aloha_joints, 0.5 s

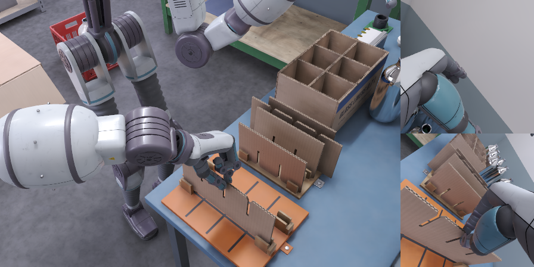R joints 51 53 -62 114 73 -44 -47, 569 -101 900, 33 8 -94, 1 100 9, 0, tips 21 49 153, 25 68 155, 8 56 79. L joints 22 -3 28 133 0 -67 63, 627 442 1160, 89 -21 -40, -26 -96 -9, 119, tips 21 13 152, 30 -130 154, 6 -130 154. Torso joints 550. Camera 930 -455 1603, -52 43 -74, 67 74 -5
[0.384, -0.057, 0.493, 2.324, -0.002, -1.164, 1.099, 1.00, 0.021, 0.013, 0.152, 0.030, -0.130, 0.154, 0.006, -0.130, 0.154, 0.896, 0.929, -1.084, 1.995, 1.277, -0.774, -0.819, 0.00, 0.021, 0.049, 0.153, 0.025, 0.068, 0.155, 0.008, 0.056, 0.079, 0.550]

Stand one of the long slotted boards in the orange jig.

[0.387, -0.056, 0.492, 2.322, -0.004, -1.164, 1.100, 1.00, 0.021, 0.013, 0.152, 0.030, -0.130, 0.154, 0.006, -0.130, 0.154, 0.876, 0.916, -1.094, 1.965, 1.268, -0.751, -0.844, 0.00, 0.025, 0.061, 0.148, 0.027, 0.056, 0.150, 0.008, 0.056, 0.079, 0.550]
